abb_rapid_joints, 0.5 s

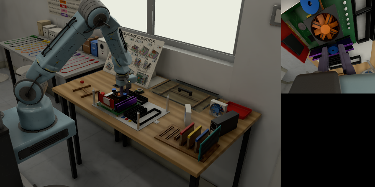R joints 40 39 35 120 -52 39 -64, 483 -104 84, 0 0 -100, 98 -20 0, 22. Torso joints 475. Base. Camera -375 -1029 742, 65 60 -46, 68 -73 0
MoveAbsJ [40.5,39.3,35.4,119.8,-51.6,39.1,-63.8], vmax, fine, tool0;
g_MoveTo 21.9;
Set_torso [474.8];
Set_base [0.0,0.0,0.0];

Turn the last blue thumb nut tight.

MoveAbsJ [28.0,36.2,20.1,118.7,-32.9,33.5,-10.6], vmax, fine, tool0;
g_MoveTo 16.0;
Set_base [0.0,0.1,0.0];
